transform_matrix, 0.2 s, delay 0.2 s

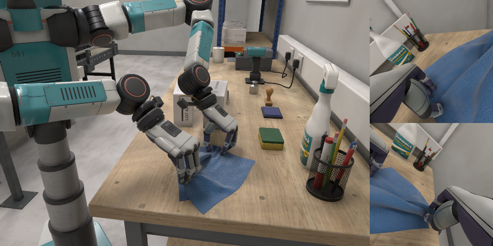R 513 195 954, 13 7 -99, 88 44 14, 0, tips 22 42 121, 21 57 122, 4 55 123, -12 56 119, -28 57 107. L 436 376 914, 1 -5 -100, -89 -45 2, 25, tips 18 -14 122, 21 -55 121, 4 -52 121, -13 -56 119, -28 -57 107. Camera 919 -109 1319, -73 54 -42, 59 81 0
right matrix: -0.449 0.885 0.125 0.513 0.893 0.445 0.065 0.195 0.002 0.141 -0.990 0.954; gripper: 0.000; thumb: 0.022 0.042 0.121; index: 0.021 0.057 0.122; middle: 0.004 0.055 0.123; ring: -0.012 0.056 0.119; little: -0.028 0.057 0.107
left matrix: 0.447 -0.894 0.006 0.436 -0.893 -0.447 -0.053 0.376 0.050 0.019 -0.999 0.914; gripper: 0.025; thumb: 0.018 -0.014 0.122; index: 0.021 -0.055 0.121; middle: 0.004 -0.052 0.121; ring: -0.013 -0.056 0.119; little: -0.028 -0.057 0.107

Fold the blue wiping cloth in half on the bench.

right matrix: -0.449 0.885 0.125 0.514 0.894 0.444 0.065 0.195 0.002 0.140 -0.990 0.953; thumb: 0.022 0.045 0.120; index: 0.021 0.056 0.122
left matrix: 0.449 -0.894 0.006 0.435 -0.892 -0.448 -0.051 0.377 0.049 0.017 -0.999 0.909; gripper: 0.000; thumb: 0.020 -0.046 0.120; index: 0.021 -0.056 0.122; middle: 0.004 -0.055 0.123
